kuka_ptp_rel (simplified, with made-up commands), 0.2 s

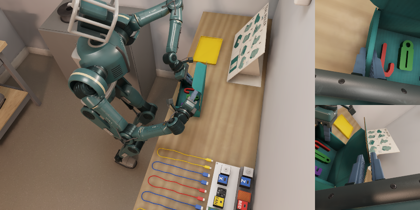R joints 40 12 -4 89 -87 84 -117, 536 -74 208, 14 98 -11, 41 4 91, 14. L joints 109 33 -127 123 -129 66 109, 469 141 37, 57 6 -82, 10 -99 0, 9. Torso joints 356. Base. Camera 702 -816 1198, -26 52 -81, 94 33 -9

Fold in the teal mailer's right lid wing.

R: PTP_REL {A1 8.58, A2 3.01, A3 -2.84, A4 -10.51, A5 0.92, A6 6.64, A7 17.30}
L: PTP_REL {A1 0.01, A2 0.16, A3 -0.05, A4 0.06, A5 -0.08, A6 -0.08, A7 -0.03}
L: GRIP(0.5)
